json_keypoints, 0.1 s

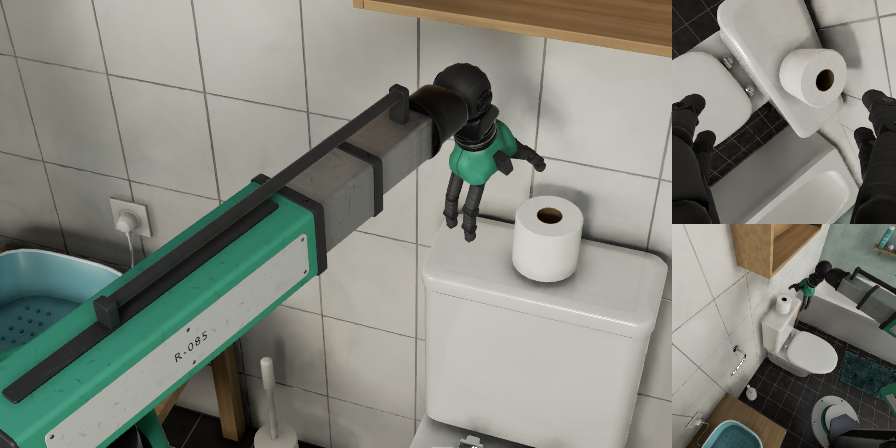R 731 326 1019, 35 17 -92, 90 23 38, 126, tips 18 -74 147, 18 74 147, -18 74 147, -18 -74 147. Camera 44 -753 2053, 28 70 -65, 91 -41 -4
{"arm": {"points": [688.8, 305.7, 1129.3, 665.5, 309.3, 990.8, 796.3, 342.7, 1046.7], "thumb": [18.4, -73.8, 146.7], "index": [18.4, 73.7, 146.7], "middle": [-18.4, 73.7, 146.7], "ring": [-18.4, -73.6, 146.7]}}

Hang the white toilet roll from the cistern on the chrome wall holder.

{"arm": {"points": [688.8, 301.6, 1133.2, 671.3, 325.6, 995.9, 804.2, 324.4, 1056.4], "index": [18.4, 73.6, 146.7]}}
